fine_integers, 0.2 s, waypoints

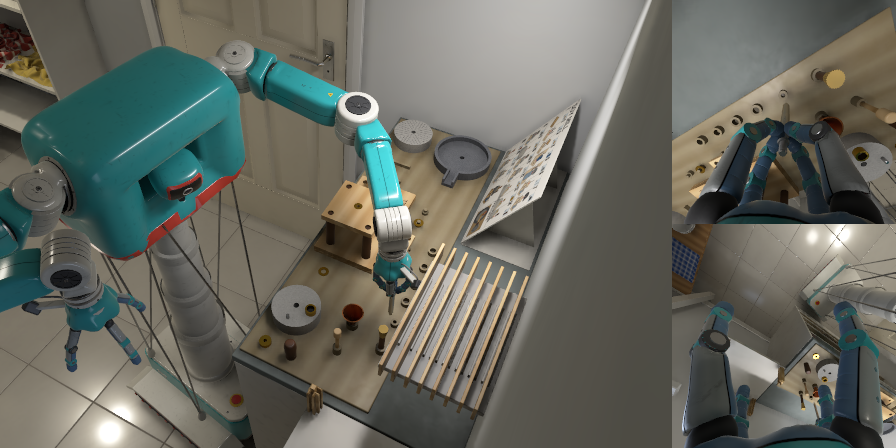R 328 -360 372, 0 0 -100, 0 100 0, 126, tips 0 -73 123, 72 0 123, 0 72 123, -72 0 123. L 593 155 156, 10 1 -100, 42 -91 3, 6, tips 0 9 122, 9 0 123, 0 -10 123, -10 0 123. Base. Camera 952 -543 1279, -39 52 -76, 79 61 1
32834,-36035,37197,16,-31366,-28,12610,0,-7255,12322,7238,0,12328,0,7237,12328,-7239,0,12327,59254,15494,15614,30600,6675,1519,589,0,941,12241,928,0,12300,0,-988,12283,-1010,0,12262,0,0,0

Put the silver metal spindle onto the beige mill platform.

32807,-36029,37205,15,-31370,-24,12610,0,-7253,12323,7235,0,12329,0,7235,12329,-7235,0,12329,57478,15271,18864,30607,6683,1469,0,0,-1051,10828,-2095,0,9967,0,1928,9968,1888,0,10062,0,2,2
